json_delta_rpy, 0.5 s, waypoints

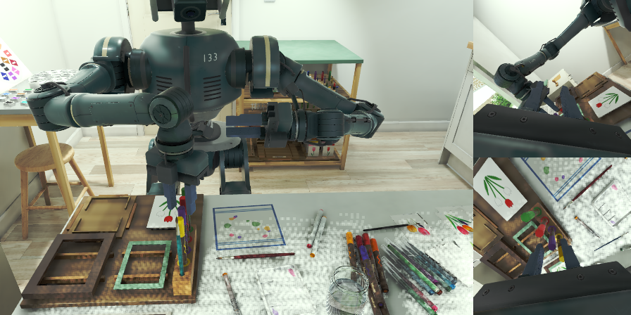R 492 5 173, -1 1 -100, 44 90 0, 34. L 387 110 297, 0 -100 0, -57 1 -82, 34. Base. Camera 1084 92 601, -88 4 -48, 4 100 0

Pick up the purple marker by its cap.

{"right": {"position": {"x": 0.3, "y": -0.7, "z": -31.2}, "rotation": {"roll": -0.3, "pitch": -0.5, "yaw": 0.1}}, "left": {"position": {"x": -0.3, "y": -0.3, "z": 0.3}, "rotation": {"roll": 0.1, "pitch": -0.2, "yaw": -0.2}}, "base": {"forward": -0.1, "left": 0.0, "turn_left": 0.0}}
